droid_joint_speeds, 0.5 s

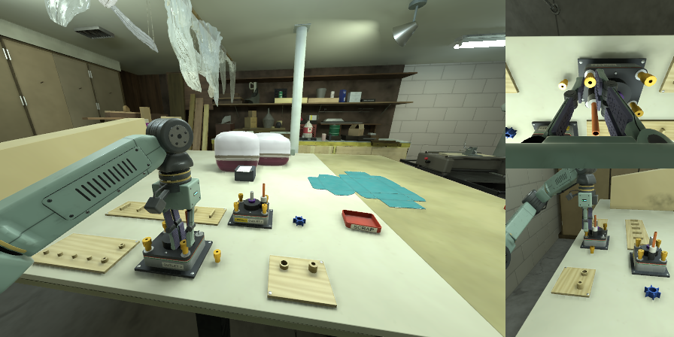R joints -55 113 57 100 58 115 152, 626 -9 94, -1 0 -100, 51 86 0, 18. Torso joints 595. Base. Camera 243 -35 371, 89 -36 -28, -37 -93 0

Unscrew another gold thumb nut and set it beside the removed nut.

[-0.16, 0.25, 0.17, 0.01, -0.17, -0.25, -1.79, 0.90, 0.003, 0.000, 0.000, 0.000]
